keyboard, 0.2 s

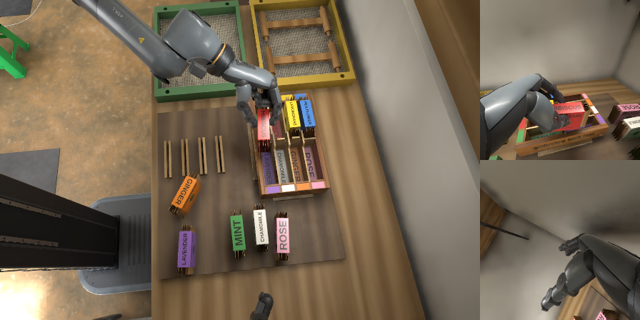R 69 387 -82, 68 0 74, 71 26 -65, 96, tips 17 -13 122, 29 106 124, 6 107 125, -18 107 121. L 49 560 293, 20 79 -58, -97 10 -20, 10, tips 16 -27 123, 25 -63 124, 6 -44 66, -13 -41 58. Camera 722, 0 94 34, 100 0 0

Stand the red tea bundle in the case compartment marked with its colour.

L> d21 w31 q3 j1 x10 middle 0 -1 -1
